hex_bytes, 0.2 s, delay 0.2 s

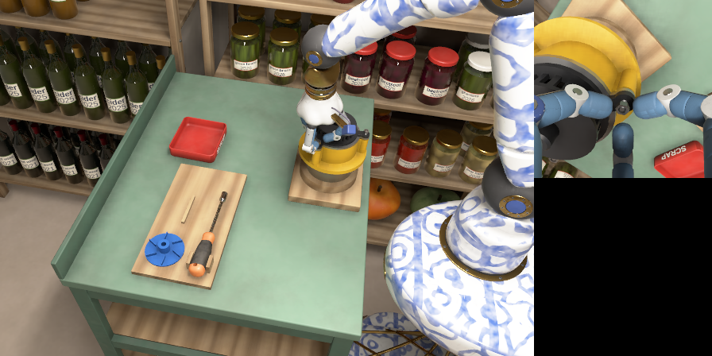R 132 707 764, 8 99 11, -99 9 -6, 20, tips 0 -18 133, 15 9 133, -16 9 133. Base. Camera 879, 2 73 68, 100 -3 0

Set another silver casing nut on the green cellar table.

800800800800800800DED8008268007E67F38008207EC800800800800
